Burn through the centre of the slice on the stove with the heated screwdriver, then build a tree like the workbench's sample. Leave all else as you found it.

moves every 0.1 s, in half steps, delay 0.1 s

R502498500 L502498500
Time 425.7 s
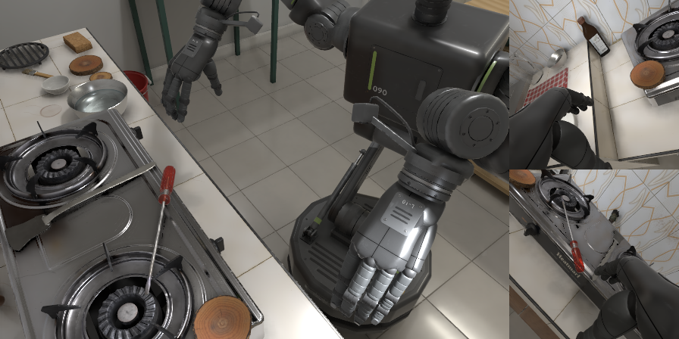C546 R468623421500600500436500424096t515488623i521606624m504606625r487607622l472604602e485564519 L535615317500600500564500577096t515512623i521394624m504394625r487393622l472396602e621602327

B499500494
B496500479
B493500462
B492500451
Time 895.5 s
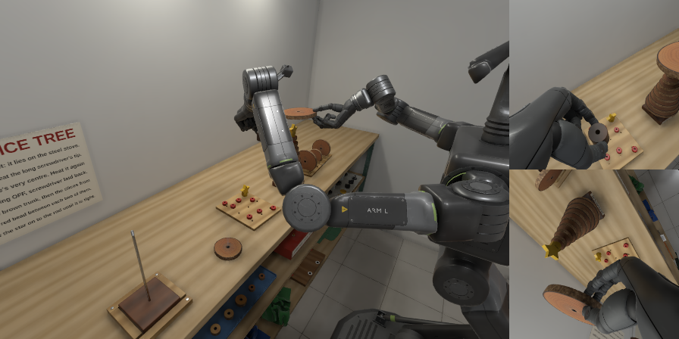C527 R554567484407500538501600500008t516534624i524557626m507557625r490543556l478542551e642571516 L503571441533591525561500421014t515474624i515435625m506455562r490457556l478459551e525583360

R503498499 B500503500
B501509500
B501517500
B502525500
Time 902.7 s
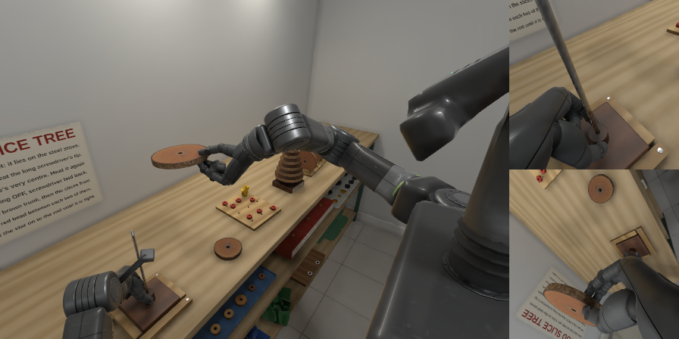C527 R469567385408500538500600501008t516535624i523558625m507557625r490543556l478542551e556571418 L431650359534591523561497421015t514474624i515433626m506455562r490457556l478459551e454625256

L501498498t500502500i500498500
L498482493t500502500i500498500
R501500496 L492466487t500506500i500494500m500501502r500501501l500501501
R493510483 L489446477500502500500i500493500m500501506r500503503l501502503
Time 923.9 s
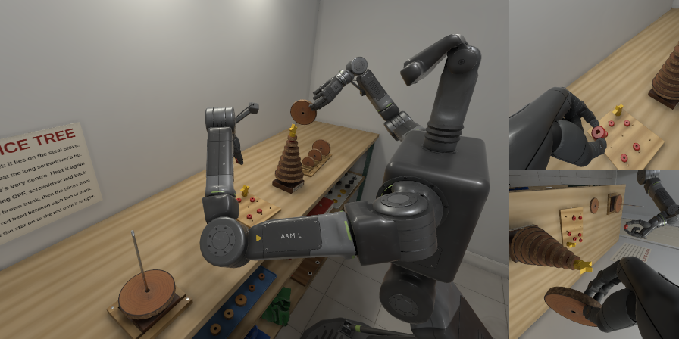C527 R560571529438561550460530413008t515535624i523558626m505558625r490542556l478541551e648585509 L482591441536591520548501412007t515469624i516437625m507456567r490459560l479459554e485597349

R453494441535482497500 L430436450500484500500
R453494441534482499500t503521492i498486494r500501499l500501500 L432438451500484500500
R455496442534482499500 L434440454500486500500
R455496440536482500500 L439444457500486500500
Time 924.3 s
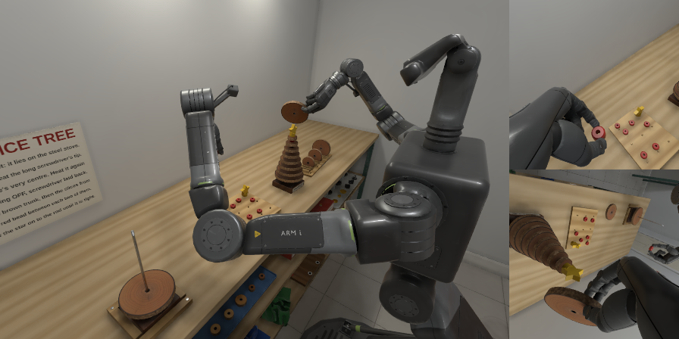C527 R551571519433550555470549418008t514535624i524557626m505558625r490543556l478542551e642586510 L469580433534591523556500417007t515469624i516437625m507456567r490459560l479459554e483590346

R453494441537482498500 L449452463499488502500
R455494442535482497500 L467468474499492502500
R455496442534484499500 L485484488
R455496442534482499500
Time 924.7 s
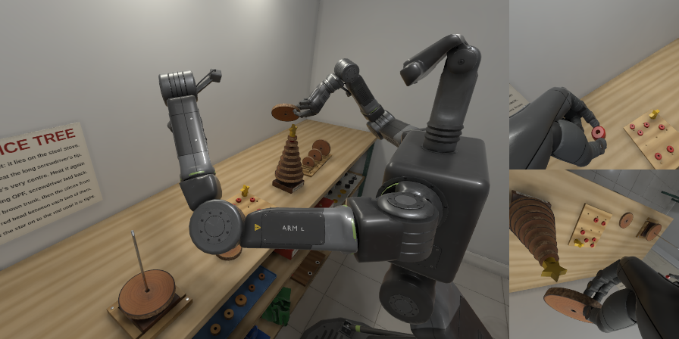C527 R541569507426536557481570431008t514535624i524557625m505558625r490543556l478542551e632585511 L459572426532591525562500421007t515469624i516437625m507456567r490459560l479459554e482583344

R454496444534482499500 L503498499
R455496446534482499500
R454496444536482500500
R454494444537484498500 Lt502496500m500500501r500500501l500501501
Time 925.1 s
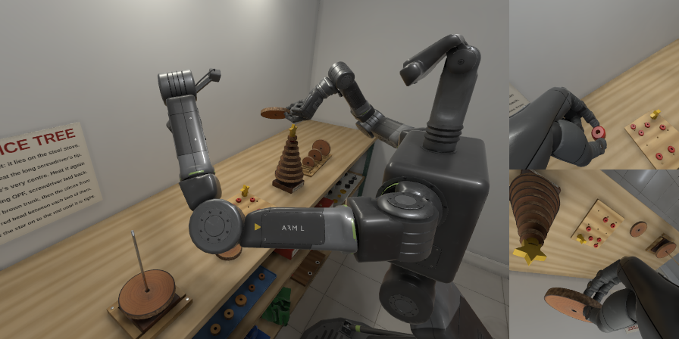C527 R529569494418521554491587452008t514535624i524557625m505558625r490543556l478542551e617583510 L459572426532591525562500421007t515469624i516437625m507456567r490459560l479459554e482583344

R456496444535484497500
R456496444534482499500t505521492
R456496444534482499500
R455494446534482499500
